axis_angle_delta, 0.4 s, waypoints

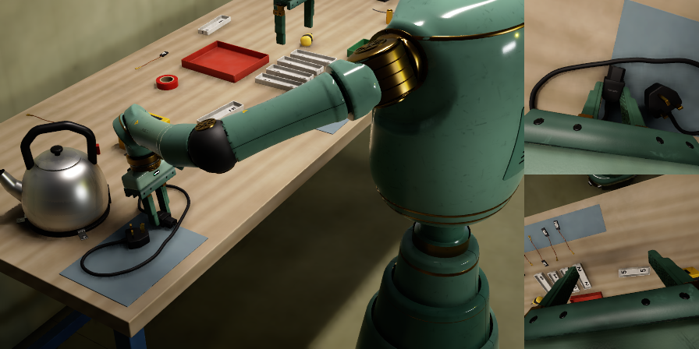R 461 -114 265, 0 0 -100, 0 100 0, 110. L 478 389 20, -17 -1 -99, -2 100 -1, 28. Base. Camera -515 1386 1006, 49 -68 -54, -82 -57 -2

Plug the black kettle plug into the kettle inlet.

right position: 0.0 0.0 0.0
left position: 0.2 -0.1 0.3; rotation: -0.01 0.02 -1.00 2.6; gripper: 0.0
base: 0.0 0.0 0.0
